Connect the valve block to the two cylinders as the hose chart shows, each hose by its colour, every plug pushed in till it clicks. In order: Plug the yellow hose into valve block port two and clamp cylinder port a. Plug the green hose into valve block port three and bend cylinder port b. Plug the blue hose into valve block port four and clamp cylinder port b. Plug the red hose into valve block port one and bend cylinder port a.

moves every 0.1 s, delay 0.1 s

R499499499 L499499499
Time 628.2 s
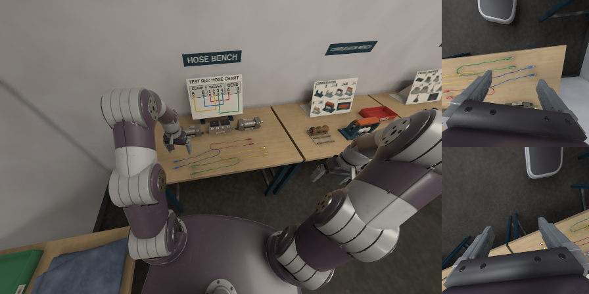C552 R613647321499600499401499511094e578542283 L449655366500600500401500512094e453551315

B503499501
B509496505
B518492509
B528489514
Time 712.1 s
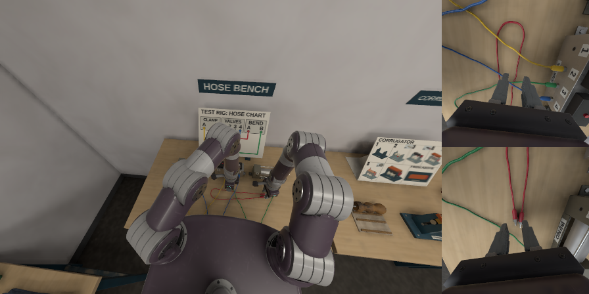C552 R568715330500600500484500599030e565588320 L515710340500600501515500599030e503586324

R470514489500506500500e475515491 Le500500502
R472520490501506500500e477521492 Le500500502
R481523493501504500500e485524496 Le500500502
R490519496
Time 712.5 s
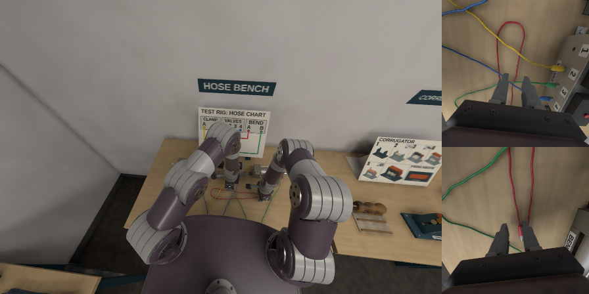C552 R559721327500600500491500600030e558593317 L515709340500600501515499599030e504585325

R497511498
R500504499
R500501498
R499499494
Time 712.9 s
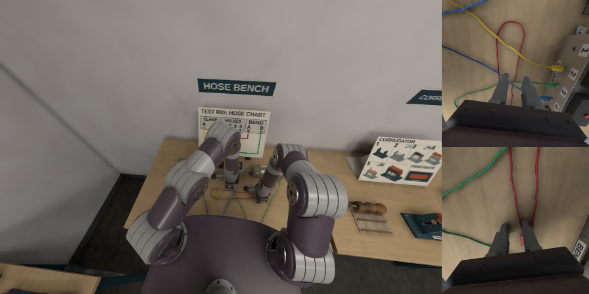C552 R557726326500600500492500600030e556599317 L515709340500600500515500599030e503585325

R500499489
R500499486
R500500485
R500500486
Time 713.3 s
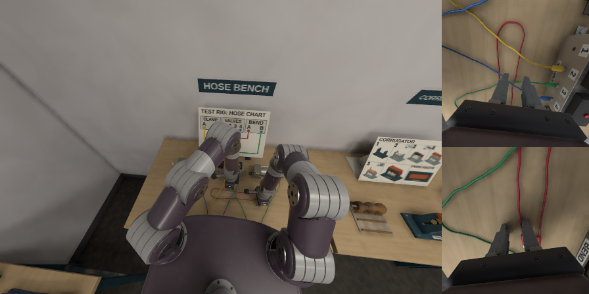C552 R557726322500600500492500600030e557598316 L515709340500600501515500599030e503585325

R501498488
R501489495
R502481501
R512477508
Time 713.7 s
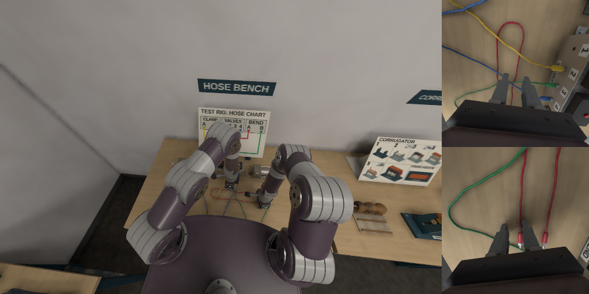C552 R558723318500600501492499600030e557596315 L515709340500600500515500599030e503585325

R523478512
R524484510
R518489507
R509494504
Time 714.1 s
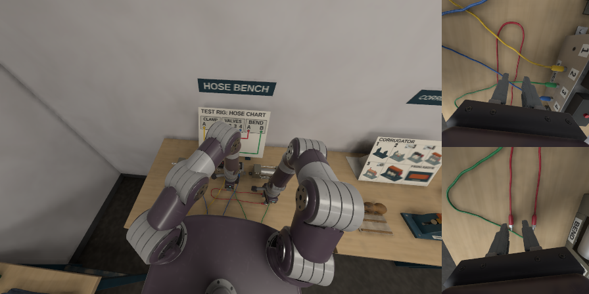C552 R566715323500600500492500600030e563588314 L515709340500600501515500599030e503585325

Le498502497
R500499499
hold
hold
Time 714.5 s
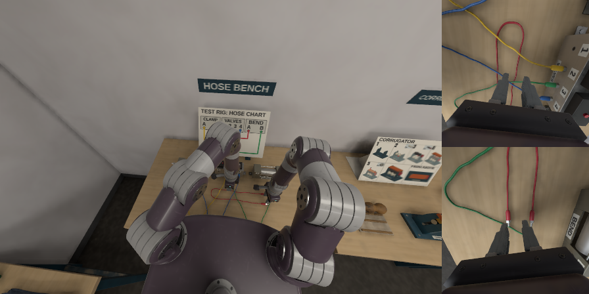C552 R568714323500600500492500600030e566587313 L515709340500600501515499599030e503585324

hold
hold
hold
hold
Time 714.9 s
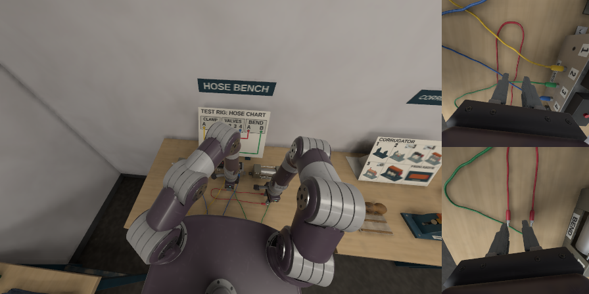C552 R568714323500600500492500600030e566587313 L515709340500600501515500599030e503585324

hold
hold
hold
hold
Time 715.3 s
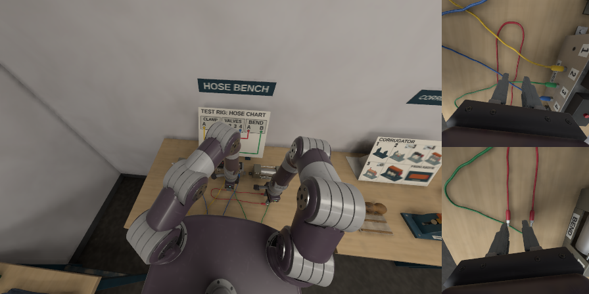C552 R568714323500600500492500600030e566587313 L515709340500600501515500599030e503585324

hold
hold
hold
hold
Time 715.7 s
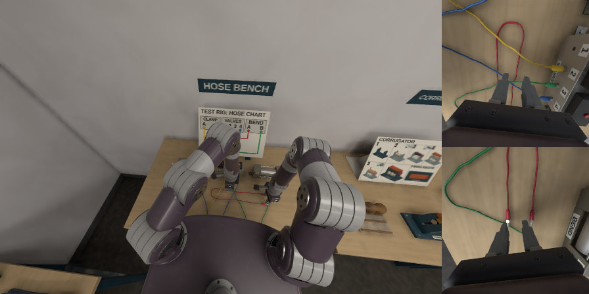C552 R568714323500600500492500600030e566587313 L515709340500600501515500599030e503585324

hold
hold
hold
hold
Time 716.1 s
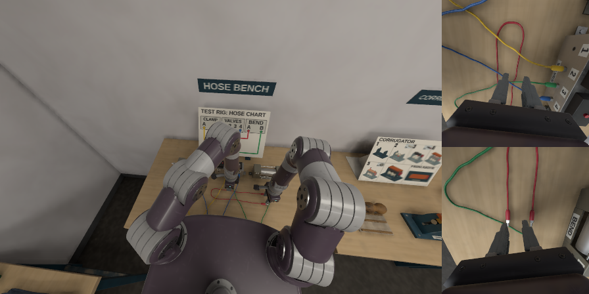C552 R568714323500600500492500600030e566587313 L515709340500600501515500599030e503585324

hold
hold
hold
hold
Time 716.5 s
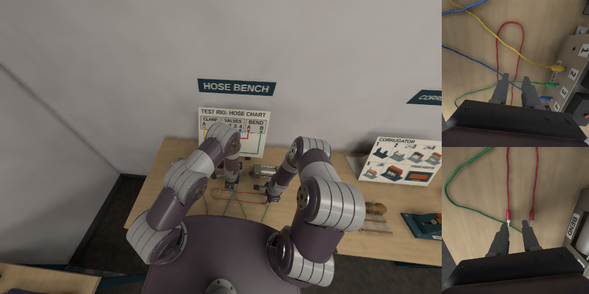C552 R568714323500600500492500600030e566587313 L515709340500600501515500599030e503585324

hold
hold
hold
hold
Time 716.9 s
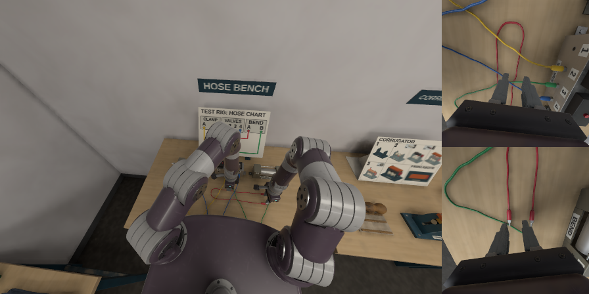C552 R568714323500600500492500600030e566587313 L515709340500600501515500599030e503585324

hold
hold
hold
hold
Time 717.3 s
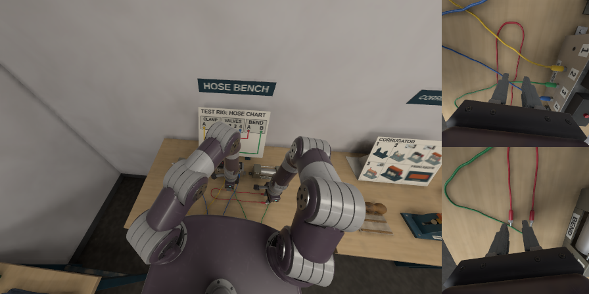C552 R568714323500600500492500600030e566587313 L515709340500600501515500599030e503585324

hold
hold
hold
hold
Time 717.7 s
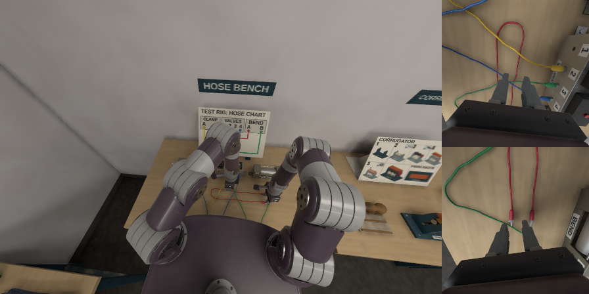C552 R568714323500600500492500600030e566587313 L515709340500600501515500599030e503585324

hold
hold
hold
hold
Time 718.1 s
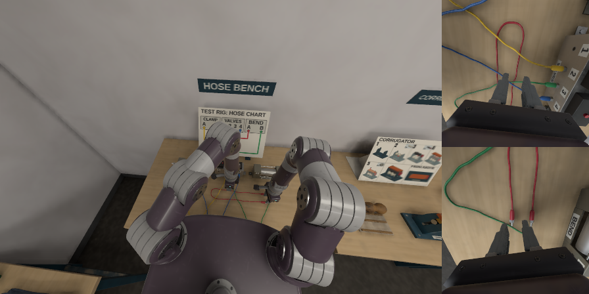C552 R568714323500600500492500600030e566587313 L515709340500600501515500599030e503585324

hold
hold
hold
hold
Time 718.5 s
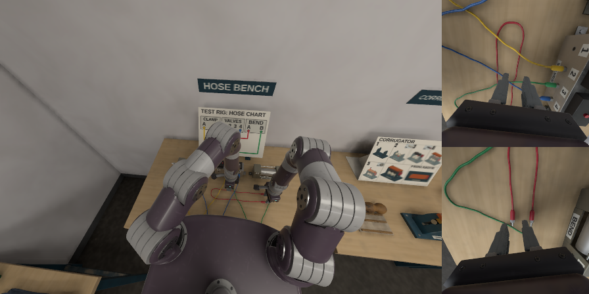C552 R568714323500600500492500600030e566587313 L515709340500600501515500599030e503585324

hold
hold
hold
hold
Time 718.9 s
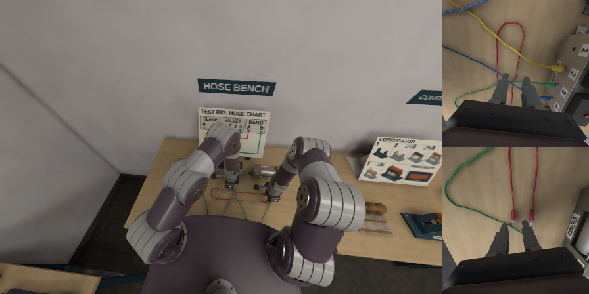C552 R568714323500600500492500600030e566587313 L515709340500600501515500599030e503585324

hold
hold
hold
hold
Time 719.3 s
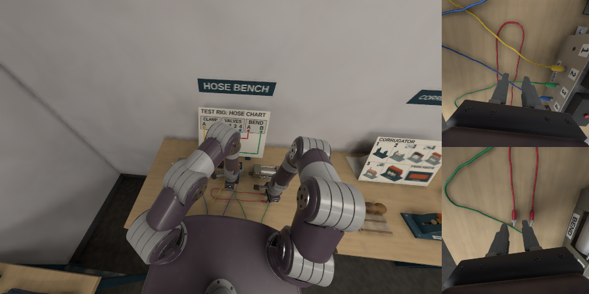C552 R568714323500600500492500600030e566587313 L515709340500600501515500599030e503585324

hold
hold
hold
hold
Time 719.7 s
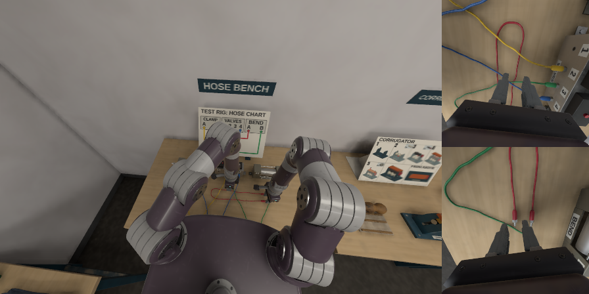C552 R568714323500600500492500600030e566587313 L515709340500600501515500599030e503585324

hold
hold
hold
hold
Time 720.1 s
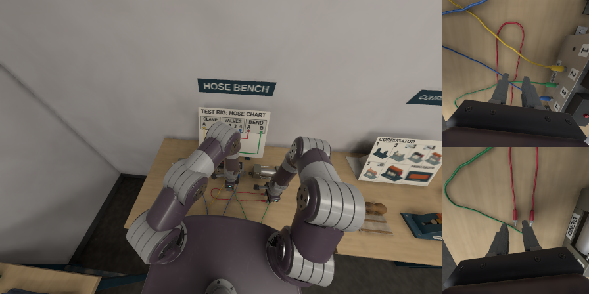C552 R568714323500600500492500600030e566587313 L515709340500600501515500599030e503585324

R494507501500508500515
R489515501500514500500
R489520501500511500500
R492521500500507500500e494522500 Le500500501
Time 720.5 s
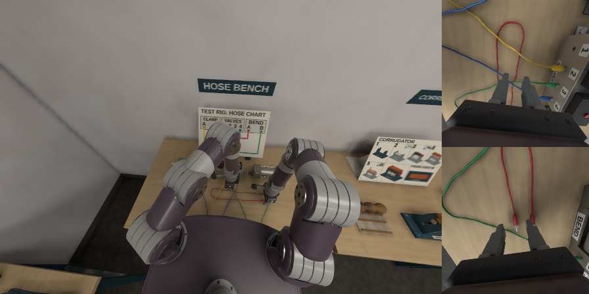C552 R565719324500600500505500600045e564591315 L515709340500600501515499599030e503585324

R496516499e497518497
R499509499e499511498 Le499501501
R499504499
R499501500500500500460
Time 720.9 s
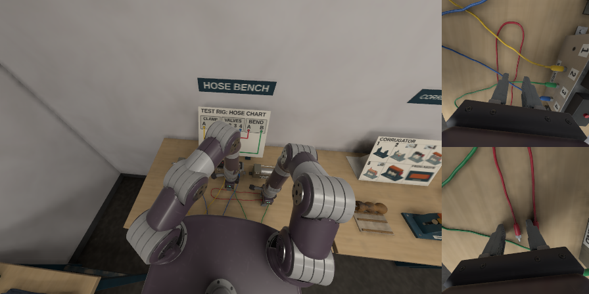C552 R564725324500600500509500600045e562597315 L515709340500600501515500599030e503584324

R499500500500500500460
R500499500500500500461
hold
hold
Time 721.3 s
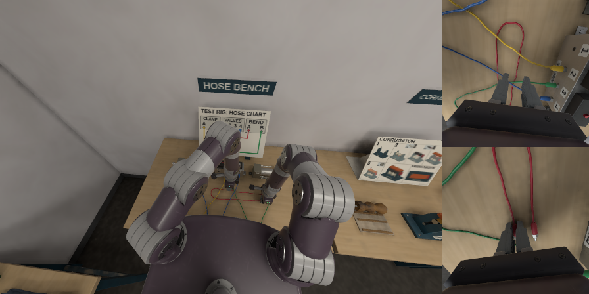C552 R564725324500600499509501600011e563598315 L515709340500600500515500599030e503584324

hold
R499496499
R500483495
R502470488 L502499499
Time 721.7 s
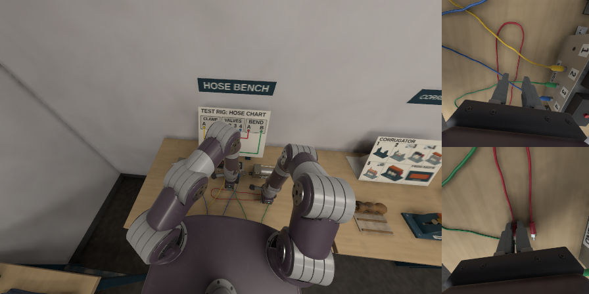C552 R564724324500600500509500600011e562597315 L515709340500600500515500599030e503584324

R509474468 L517498497
R515485448500500500500 L535498495500499500500
R519493438 L551498494500498500500
R519497437 L559498493499498500500
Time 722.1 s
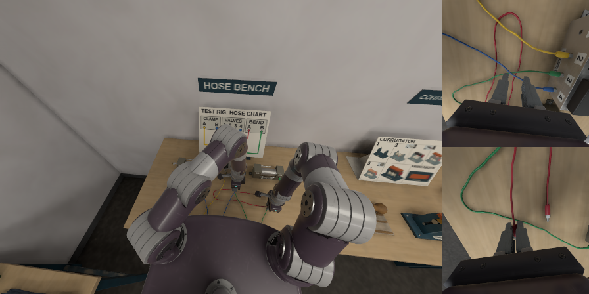C552 R569714308499600501509499600011e568587308 L526708339499600500514500599030e508585322

R516498446e511499445 L562500494499498499500e516509490
R511498457e507499453 L561503494500497499500
R503498474e509500485 L559507493
R500499491 L557510494500498499500
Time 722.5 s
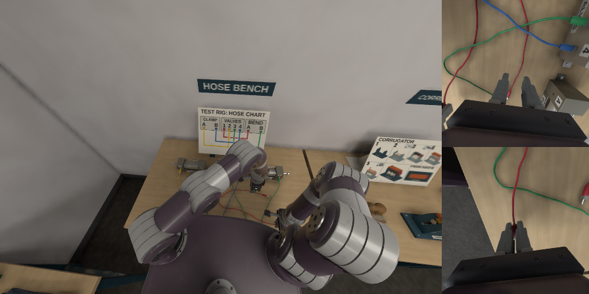C552 R575715290499600501509499600011e576587291 L549710337499600499511501599030e519593314

L546511497500498499500
L532509498
L515505498
hold
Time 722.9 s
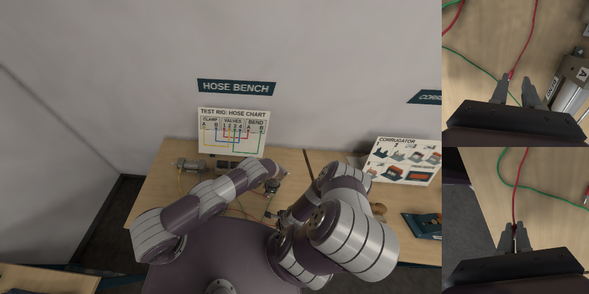C552 R575714287500600500509500600011e577587290 L570714335499600499509501600030e526609308

hold
L499499499
hold
hold
